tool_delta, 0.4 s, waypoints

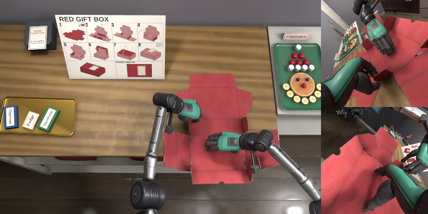R 259 1290 239, -2 100 3, -99 -2 12, 96, tips 14 -12 123, 21 105 125, 3 107 123, -12 107 122, -28 103 103. L 121 1244 354, 0 100 0, -100 0 2, 21, tips 15 -29 124, 21 -65 125, 4 -64 125, -13 -64 121, -27 -66 109. Base. Camera 2164, 0 95 31, 100 0 0

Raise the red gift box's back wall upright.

R502498519504502499500t502500500i500502499m502500503r500501500l500501499 L497501501500500500488t500494500i500506500m500508500r500508500l500508500 B500500500
